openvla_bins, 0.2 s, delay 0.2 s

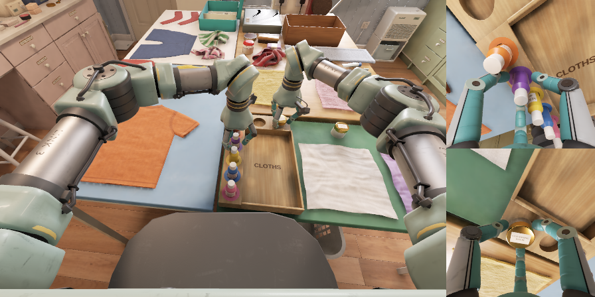R 218 -108 729, 1 62 78, -99 -9 8, 48, tips 0 -32 147, 27 15 147, -29 16 146. L 41 -26 641, 1 62 79, 99 8 -8, 43, tips 0 29 147, 26 -15 147, -26 -15 146. Base. Head 0 52. Camera 553, 0 -62 -79

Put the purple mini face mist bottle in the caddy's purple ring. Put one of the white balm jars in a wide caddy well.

128 128 128 128 128 128 117 128 128 128 128 128 128 128 128 128 128 128 128 128 128 128 77 128 128 128 128 128 128 128 128 128 128 128 128 128 128
